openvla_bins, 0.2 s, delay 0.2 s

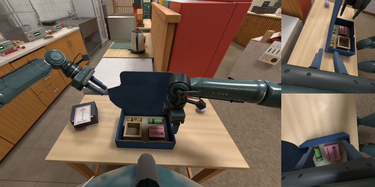R 141 128 486, 9 75 66, -4 66 -75, 80. L -176 -16 510, 72 54 44, -4 66 -75, 30. Base. Camera 535, 0 -75 -66

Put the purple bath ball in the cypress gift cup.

167 115 135 128 124 132 185 128 128 128 128 128 128 69 128 128 128
